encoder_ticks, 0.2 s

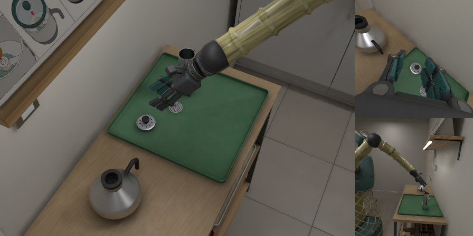R joints 128 13 33 95 -82 -8 -138, 913 35 213, 55 43 -72, 61 -79 0, 48. Torso joints 674. Camera 382 655 1223, 35 -47 -81, -81 -59 -1
3505,2196,2422,3125,1117,1954,480,48,674

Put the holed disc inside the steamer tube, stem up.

3506,2245,2409,3136,1100,1958,464,48,674
